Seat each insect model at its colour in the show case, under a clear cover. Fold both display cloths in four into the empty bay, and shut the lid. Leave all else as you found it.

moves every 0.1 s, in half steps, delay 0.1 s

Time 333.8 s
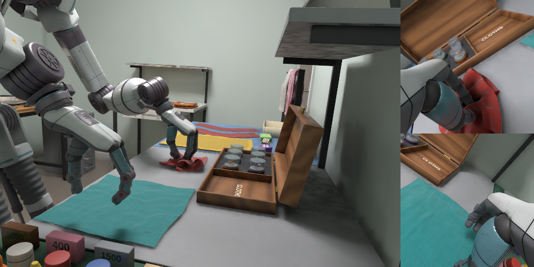C513 R455559380500600500598500481074t521511653i530605655m506606655e379448298 L489573481501600500402501522002t522456653i530431655m506437654e391536576

hold
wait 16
L499504502t501489497i500506498
L499500502t501488497i500507498m501503499
L499494502t501488496
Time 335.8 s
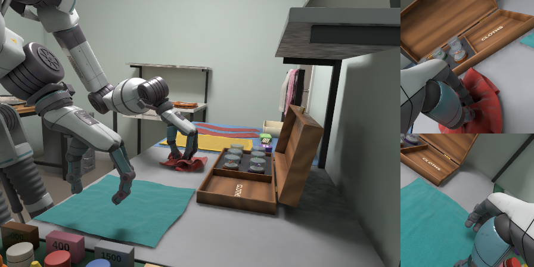C513 R455559380500600500598500481074t521511653i530605655m506606655e379448298 L489573481500600500402500522000t522452653i530433654m505435654e391536576

L500488500t501488496m501504498
L500480500t501488496
L501472498e514492504
L508458498
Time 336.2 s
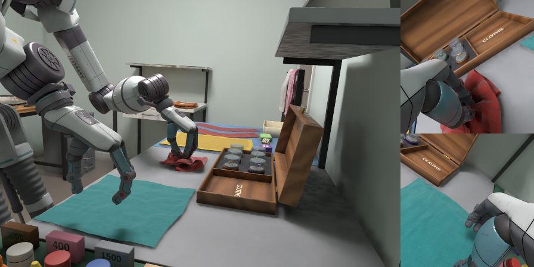C513 R455559380500600500598500481074t521511653i530605655m506606655e378448298 L489570482500600500402500522000t522452653i530433655m506436654e392536576

L514444497
L514442497
L514444497
L512450496
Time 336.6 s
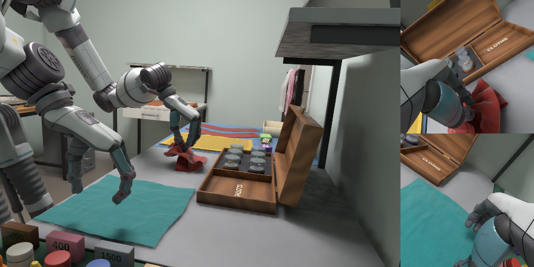C513 R455559380500600500598500481074t521511653i530605655m506606655e378448298 L491560481500600500402500522000t522452653i530433655m506436654e397534576

L515448496
L515450496
L518450495
L518452495
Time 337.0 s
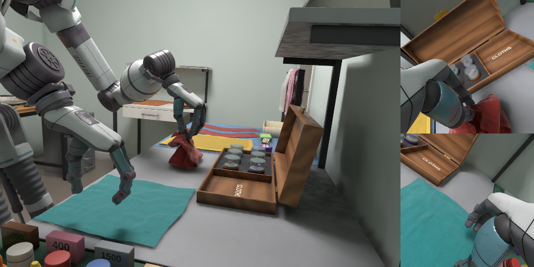C513 R455559380500600500598500481074t521511653i530605655m506606655e379448298 L494549480500600500402500522000t522452653i530433655m506436654e403532574

L518452495e536486493
L515452496e536486493
L515454496e534488492
L511466495
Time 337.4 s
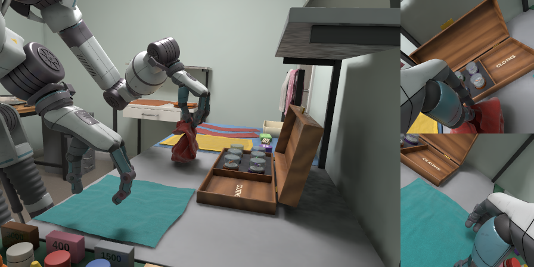C513 R455559380500600500598500481074t521511653i530605655m506606655e379448298 L497539479500600500402500522000t522452653i530433655m506436654e410530572

L509474497
L504488498
hold
L500500500
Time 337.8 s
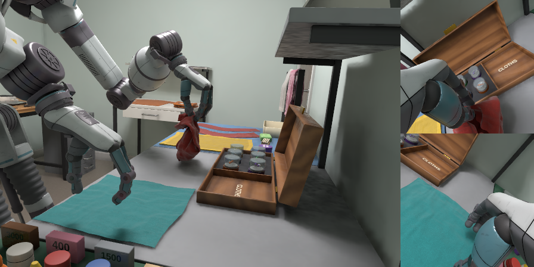C513 R455559380500600500598500481074t521511653i530605655m506606655e378448298 L499535479500600500402500522000t522452653i530433655m506436654e414529571

hold
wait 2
L501494496
L501486488
L503474478
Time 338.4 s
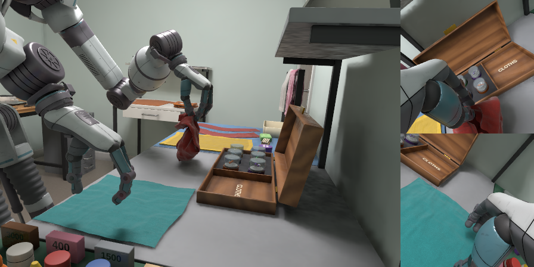C513 R455559380500600500598500481074t521511653i530605655m506606655e378448298 L499534478500600500402500522000t522452653i530433655m506436654e414529570

L504466472
L506464466
L507468461
L507480454
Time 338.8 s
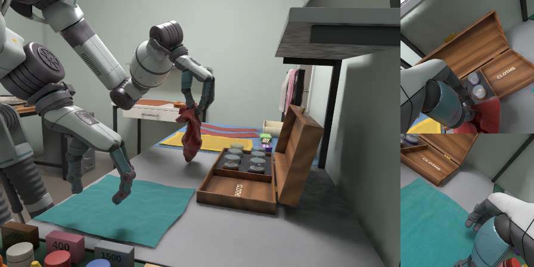C513 R455559380500600500598500481074t521511653i530605655m506606655e378448298 L500528472500600500402500522000t522452653i530433655m506436654e420528565

L508488448
L508494445
L509496446
L508494445
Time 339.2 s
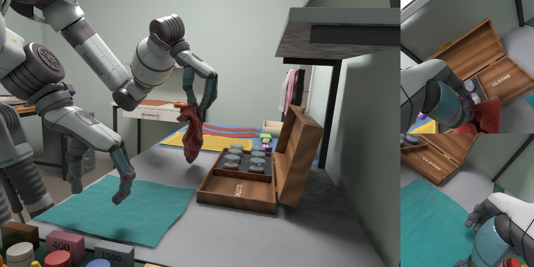C513 R455559380500600500598500481074t521511653i530605655m506606655e379448298 L502525462500600500402500522000t522452653i530433655m506436654e426528556

L508496445
L508494445
L509496443e523492458
L508496445
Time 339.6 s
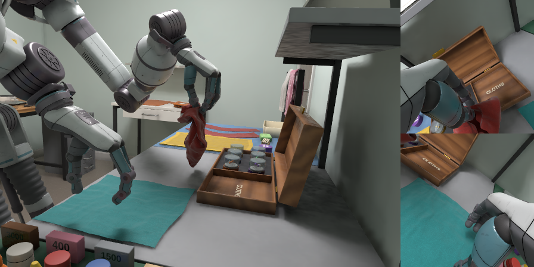C513 R455559380500600500598500481074t521511653i530605655m506606655e379448298 L503525451500600500402500522000t522452653i530433655m506436654e430528546

L509494446
L513496448
L519496453e529480474
L531498461e544462495
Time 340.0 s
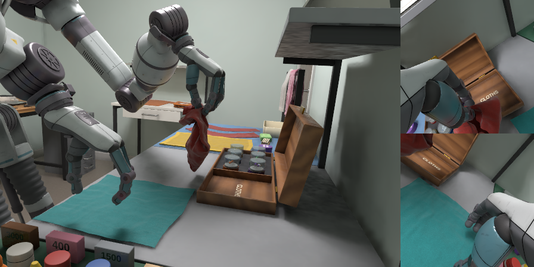C513 R455559380500600500598500481074t521511653i530605655m506606655e379448298 L506524441500600500402500522000t522452653i530433655m506436654e435526537

L543502471e549452509
L550506478e547454509
L552504479e535464497
L550504478
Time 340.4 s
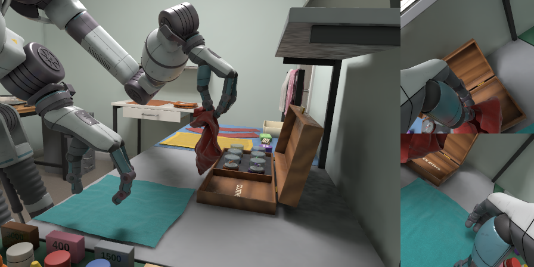C513 R455559380500600500598500481074t521511653i530605655m506606655e379448298 L514524435500600501402500521000t522452653i530433655m506436654e444517536

L550502475
L547504476
L543502478
L534502484
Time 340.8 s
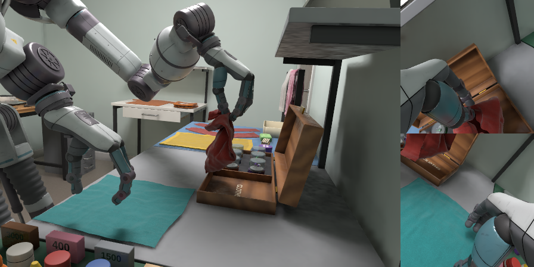C513 R455559380500600500598500481074t521511653i530605655m506606655e379448298 L524525430499600500402499522000t522452653i530433655m506436654e448513531

L525502490
L513502494
hold
hold
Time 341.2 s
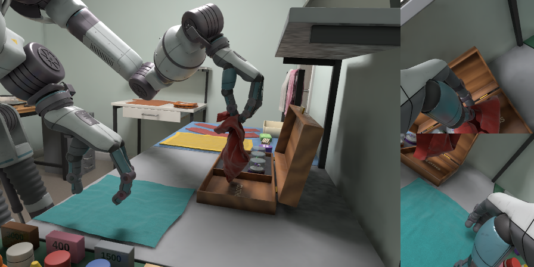C513 R455559380500600500598500481074t521511653i530605655m506606655e379448298 L529525428500600500402500522000t522452653i530433655m506436654e450511528

hold
hold
hold
hold
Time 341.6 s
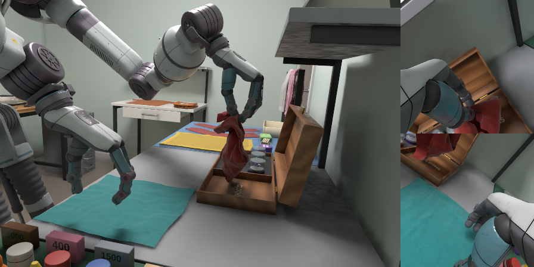C513 R455559380500600500598500481074t521511653i530605655m506606655e379448298 L528525428500600500402500522000t522452653i530433655m506436654e450512528

hold
hold
hold
L496500499
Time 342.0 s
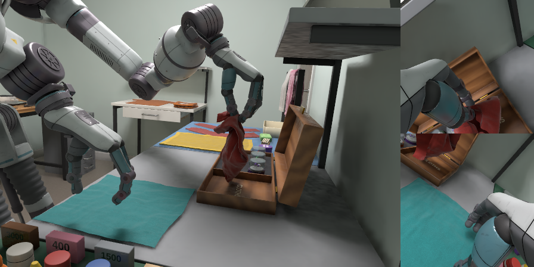C513 R455559380500600500598500481074t521511653i530605655m506606655e379448298 L528525428500600500402500522000t522452653i530433655m506436654e450512528

L489498498
L481498497
L473498497
L471500497
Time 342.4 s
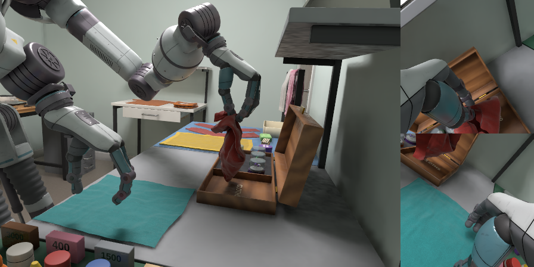C513 R455559380500600500598500481074t521511653i530605655m506606655e379448298 L526525428500600500402500522000t522452653i530433655m506436654e450512528

L469498496
L469496496e497504505
L470498495
L477508495
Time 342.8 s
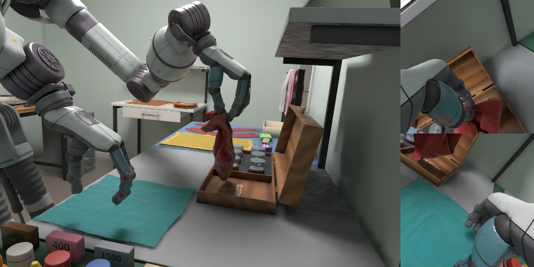C513 R455559380500600500598500481074t521511653i530605655m506606655e379448298 L520524427500600500402500522000t522452653i530433655m506436654e448514529

L486518496
L498524496
L509526497
L515526496
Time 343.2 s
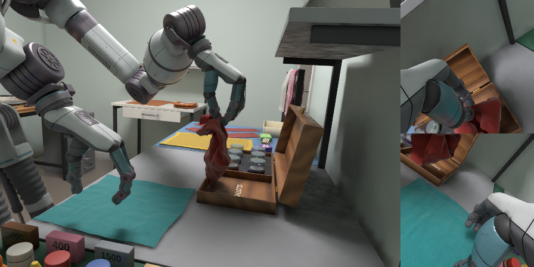C513 R455559380500600500598500481074t521511653i530605655m506606655e379448298 L518528426500600500402500522000t522452653i530433655m506436654e447516529

L518526498
L521524497
L521524497
L523524498499500497500
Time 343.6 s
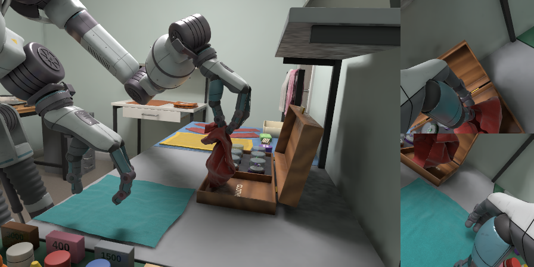C513 R455559380500600500598500481074t521511653i530605655m506606655e379448298 L521533426500600500402500522000t522452653i530433655m506436654e446516528

L522522500
L523522501498500496500
L523520498
L522522500499500497500
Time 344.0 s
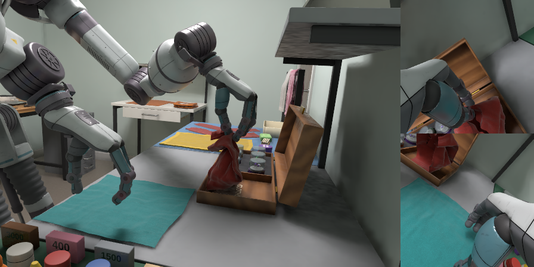C513 R455559380500600500598500481074t521511653i530605655m506606655e379448298 L526537425501600500402502522000t522452653i530433655m506436654e446517528

L520518499499500497500
L517514499
L513510499499500497500
hold
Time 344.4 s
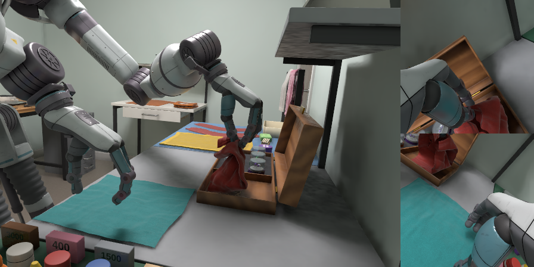C513 R455559380500600500598500481074t521511653i530605655m506606655e379448298 L530541425502600499402503522000t522452653i530433655m506436654e445517527

hold
hold
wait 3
L502504504
L504508508
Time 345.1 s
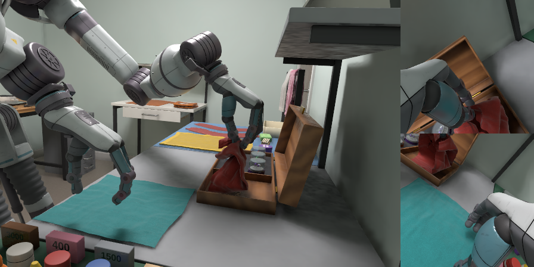C513 R455559380500600500598500481074t521511653i530605655m506606655e379448298 L530541425503600499402504522000t522452653i530433655m506436654e445517527

L508514513498500499500e499500516
L509516516499500497500
L511520519499500497500
L508522517499500497500
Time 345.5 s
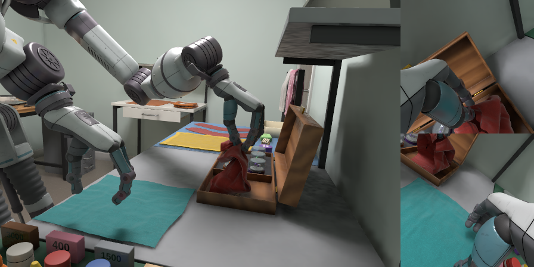C513 R455559380500600500598500481074t521511653i530605655m506606655e378448298 L532544428505600499403505522000t522452653i530433655m506436654e445517530

L503526514499500497500
L494528506498500496500
L489530502499500494500
L487530501499500494500
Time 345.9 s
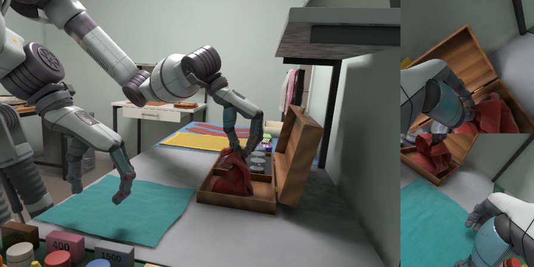C513 R455559380500600500598500481074t521511653i530605655m506606655e378448298 L532549430507600498403507522000t522452653i530433655m506436654e443519532

L487530501499500494500
L486532503
L481528504499500497500
L478520505499500497500
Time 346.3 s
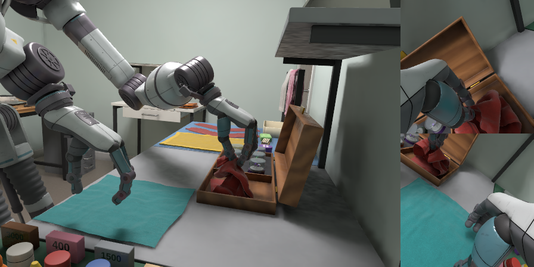C513 R455559380500600500598500481074t521511653i530605655m506606655e378448298 L530555430510600498403510522000t522451653i530433655m506436654e439523534

L473518504499500497500
L473516504499500497500e485510516
L473518504499500497500
L472518503499500497500
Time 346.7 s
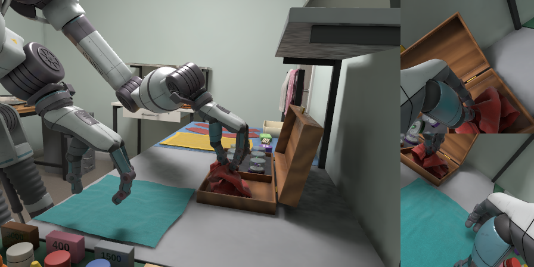C513 R455559380500600500598500481074t521511653i530605655m506606655e378448298 L524559431512599497403512522000t522452653i530433655m506436654e435526536

L473518501
L476514503
L482512502
L486510503498500499500
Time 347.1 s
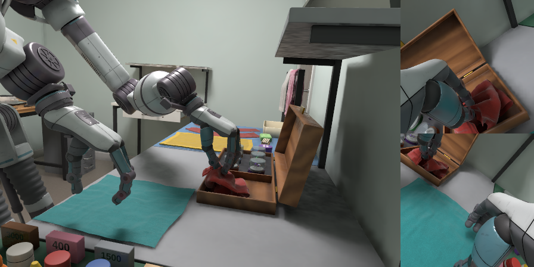C513 R455559380500600500598500481074t521511653i530605655m506606655e379448298 L519562432513599497403513522000t522452653i530433655m506436654e431528539

hold
hold
L501500498
hold
hold
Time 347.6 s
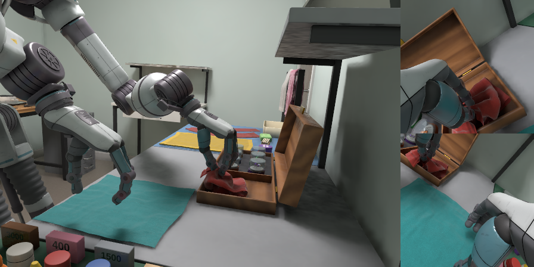C513 R455559380500600500598500481074t521511653i530605655m506606655e379448298 L518563432513599496403514522000t522451653i530433655m506436654e430529540

hold
L502496501502500501500
L503490499502500504500
L508484498503500507500
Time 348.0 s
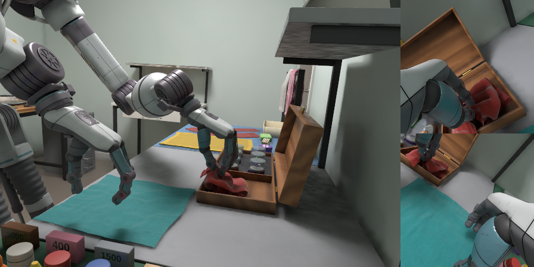C513 R455559380500600500598500481074t521511653i530605655m506606655e379448298 L518563432513599497403513522000t522451653i530433655m506436654e430529539

L509480497503500509500
L511476498502500511500
L511474498501500513500
L511474498503500514500
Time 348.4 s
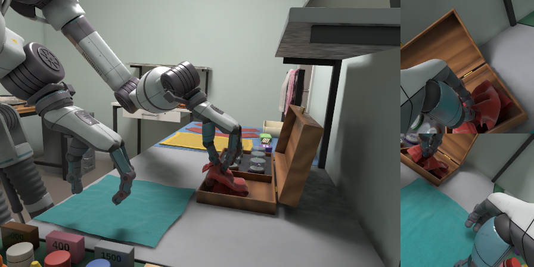C513 R455559380500600500598500481074t521511653i530605655m506606655e379448298 L520559431506600498403507522000t522452653i530433655m506436654e433527537

L509474497504500512500
L498484499504500515500e524482489
L488492504503500517500
L485496504503500517500
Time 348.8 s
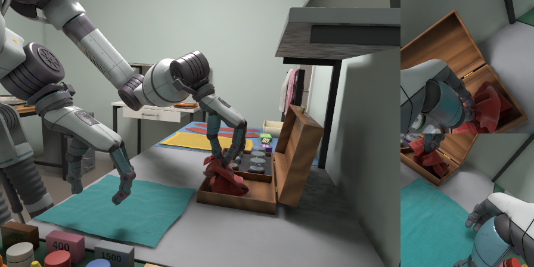C513 R455559380500600500598500481074t521511653i530605655m506606655e379448298 L520555431497600501402497522000t522452653i530433655m506436654e438523534

L489496502502500511500
L493496500
hold
L500500500
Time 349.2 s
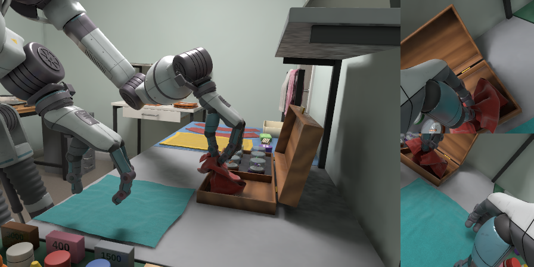C513 R455559380500600500598500481074t521511653i530605655m506606655e378448298 L518554432490600502403490522000t522452653i530433655m506436654e440522533

hold
hold
hold
L500504500
L500508500
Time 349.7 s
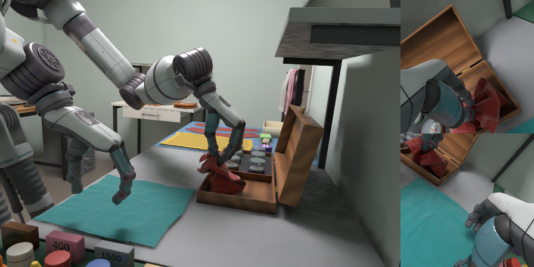C513 R455559380500600500598500481074t521511653i530605655m506606655e378448298 L518554432490600502403490521000t522452653i530433655m506436654e440522533

L500516500499500497500
L500520500499500494500
L500524500499500494500
L498524499499500494500
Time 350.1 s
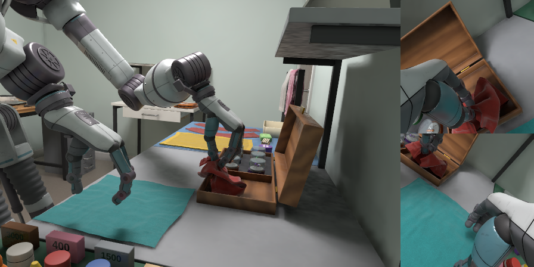C513 R455559380500600500598500481074t521511653i530605655m506606655e378448298 L518557432492600502403492522000t522452653i530433655m506436654e438523533

L500524500499500494500
L500524500499500494500
L502518501
L500512500499500497500
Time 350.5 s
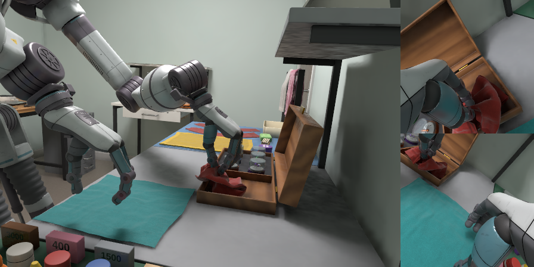C513 R455559380500600500598500481074t521511653i530605655m506606655e378448298 L518562431496600501402496522000t522452653i530433655m506436654e436525534

L500506500
hold
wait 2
Lt500491497i499505498m500501499
Lt500504500i499493500m499490501
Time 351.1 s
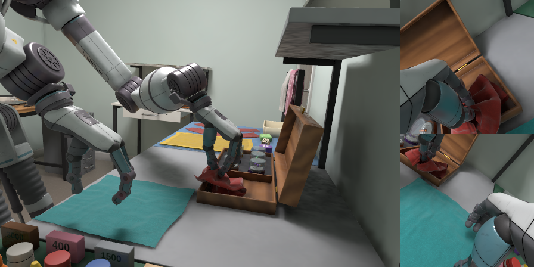C513 R455559380500600500598500481074t521511653i530605655m506606655e378448298 L518563431497600501402497522000t522452653i530433655m506436654e435526534

Lt499518500i500482500m500483500
Lt500524500i500478500m500480500
Lt500518500m500484500
Lm500489500
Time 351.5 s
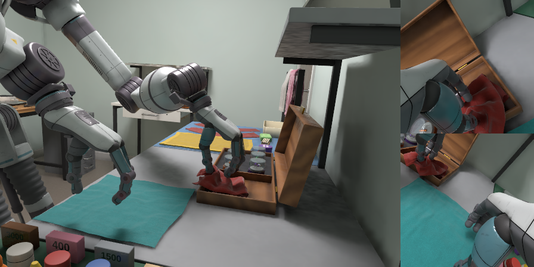C513 R455559380500600500598500481074t521511653i530605655m506606655e378448298 L518563431497600501402497522034t521470653i530413655m506417654e435526534

hold
Lm500498500
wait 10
L499498502
L499494502
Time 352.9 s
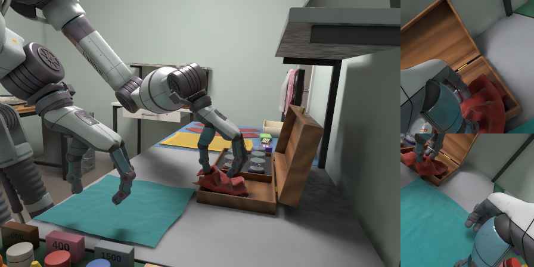C513 R455559380500600500598500481074t521511653i530605655m506606655e378448298 L518563431497600501402497522045t521475653i530410654m506409654e435526534

L497488501499500497500
L494480501
L493476503499500497500
L493472503499500497500
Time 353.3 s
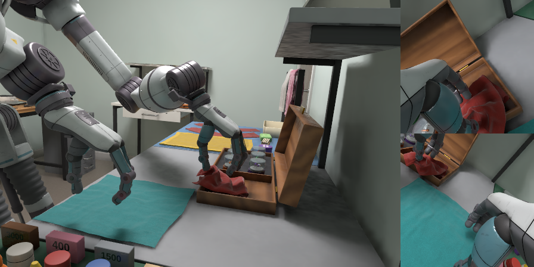C513 R455559380500600500598500481074t521511653i530605655m506606655e378448298 L518561432498600501402498522045t521475653i530410654m506409654e435526535

L494478501499500497500
L496482499e504494508
L497490501
hold
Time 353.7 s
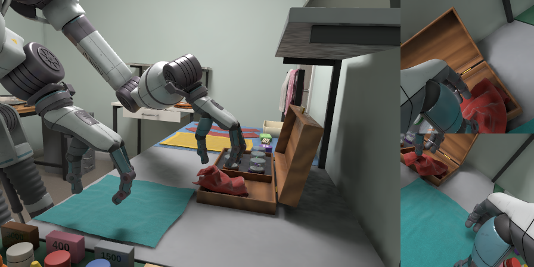C513 R455559380500600500598500481074t521511653i530605655m506606655e378448298 L517556432500600500402500522045t521475653i530410654m506409654e435526536

L500500500500500500500
hold
hold
L498502499498500496500t500498500i500501500m500501500
L497506501498500492500t500495500i500505500m500504500
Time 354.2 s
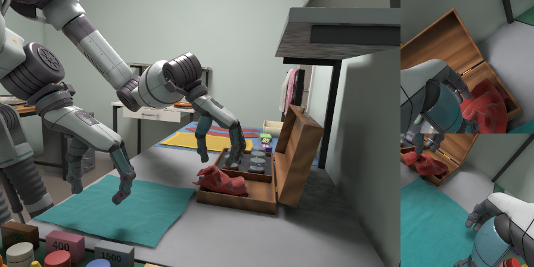C513 R455559380500600500598500481074t521511653i530605655m506606655e379448298 L517556432500600500402500522045t521475653i530410654m506409654e436525537

L495510504497500486500m500504500
L494512506497500483500t500496500i500505500m500504500
L491516506494500479500t500497500i500503500m500504500
L492516504495500478500t500494499i500504499m500502500
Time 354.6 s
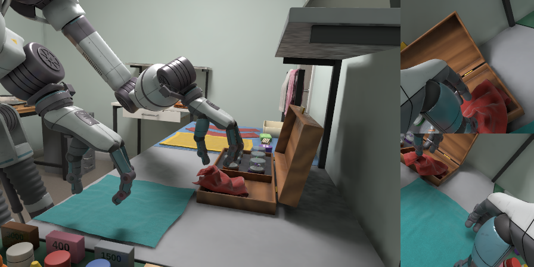C513 R455559380500600500598500481074t521511653i530605655m506606655e378448298 L516557432508600498403508522036t522470653i530415654m506413654e432527539

L492518504495500478500t500501500i500501500
L494516506495500478500t500499500i500501500
L498516503495500482500t501488498i500508499m500504499
L506512499496500488500t500501500i500499500m500501500
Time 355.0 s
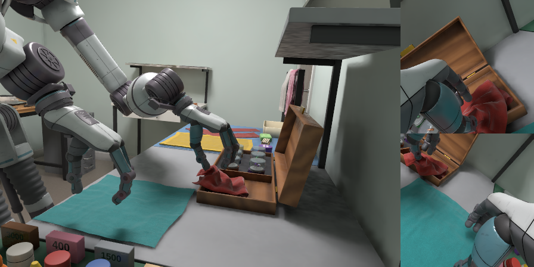C513 R455559380500600500598500481074t521511653i530605655m506606655e378448298 L515560433523597495405523521031t522468653i530417654m506415654e426531544

L517510497t499503501i500497501
L522510495m500499501e512492493
L528508494
L526508493501500503500
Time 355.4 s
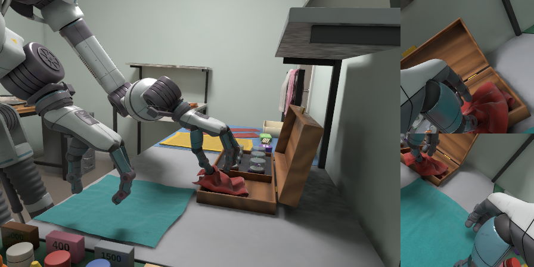C513 R455559380500600500598500481074t521511653i530605655m506606655e378448298 L518562433528596494406529521030t521467653i530417655m506417654e425532544

L522512495503500507500
L519514496502500511500
L517518497502500516500
L512522496504500519500
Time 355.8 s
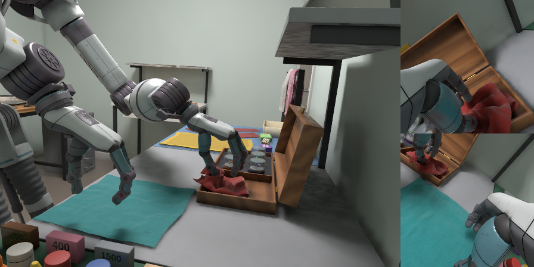C513 R455559380500600500598500481074t521511653i530605655m506606655e379448298 L523565432524597495405525521030t521467653i530417655m506417655e428530541

L511522498506500521500
L509520497505500518500
L507516497503500514500
L501512498502500508500
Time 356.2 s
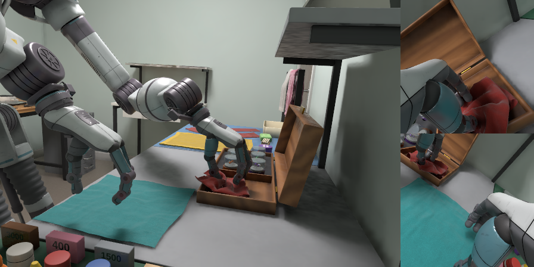C513 R455559380500600500598500481074t521511653i530605655m506606655e379448298 L525569432511599498403511521030t521467653i530417655m506417655e432528537

L500506500
hold
hold
L503504499501500503500
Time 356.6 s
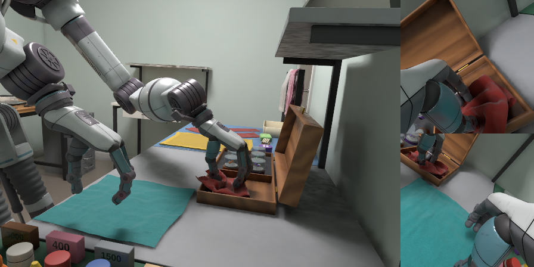C513 R455559380500600500598500481074t521511653i530605655m506606655e379448298 L525571431507600499403507521030t521467653i530417655m506417655e433527535

L504506501
L503506499501500503500
L500508500
L502508501
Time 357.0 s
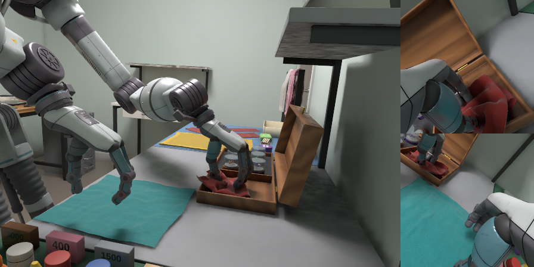C513 R455559380500600500598500481074t521511653i530605655m506606655e379448298 L525571431505600499402506521031t521467653i530417655m506417655e433527535

L502508501t501500500
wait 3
L502508501501500503500t501500500
L502508501503500507500e511492498
L503508499502500508500
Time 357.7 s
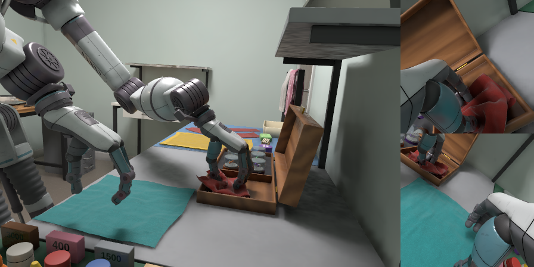C513 R455559380500600500598500481074t521511653i530605655m506606655e379448298 L525571431503600499402503521030t521467653i530417655m506417655e434527534

L503508499502502508500t501500500
L503508499502502508500
L502508501501500506500
L500508500
